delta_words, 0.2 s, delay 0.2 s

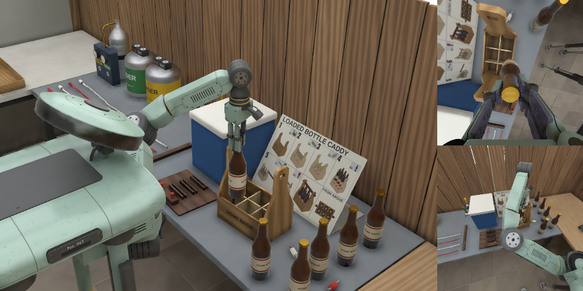R 66 904 1479, 0 100 -1, -61 -1 -79, 28. Base. Camera 1261, 0 53 85, 100 0 0

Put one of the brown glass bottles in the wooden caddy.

R left 4 down 28 away 46 cw 9 close 28 B500500500
